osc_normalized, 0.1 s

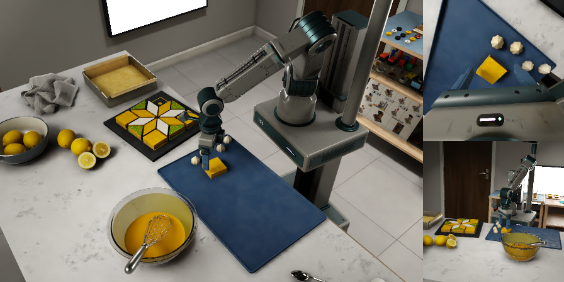R 502 103 59, 0 -1 -100, -68 -73 0, 92. Base. Camera 975 954 1004, -36 -65 -67, -87 49 1

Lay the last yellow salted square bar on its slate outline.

[-0.011, 0.024, -0.005, 0.004, -0.005, -0.003, -0.67, 0.000, 0.000, 0.000]
